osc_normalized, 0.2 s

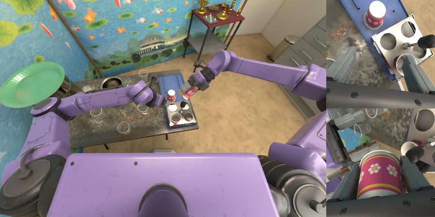R 418 -104 245, -30 66 -69, 28 -63 -73, 68. L 419 10 185, 36 -37 -86, -53 -83 14, 83. Base. Head 0 63. Camera 113 0 696, 45 0 -89, 0 -100 0

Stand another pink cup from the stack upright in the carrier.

[0.024, 0.004, 0.049, 0.197, 0.094, 0.015, -0.42, 0.079, -0.093, 0.062, -0.172, -0.151, -0.011, -0.76, 0.000, 0.000, 0.000, 0.000, 0.000]
